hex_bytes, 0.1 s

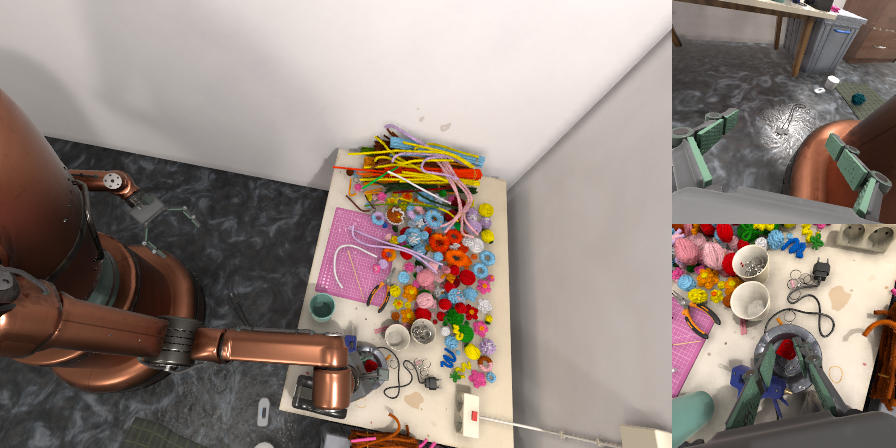R 149 989 36, 43 88 18, 39 0 -92, 35. L -464 1113 433, 66 54 -52, -64 4 -77, 138. Camera 1437, 5 91 42, 100 -6 0

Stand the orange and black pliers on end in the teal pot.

88F79A76C8398317ACBFD800800800800800800000
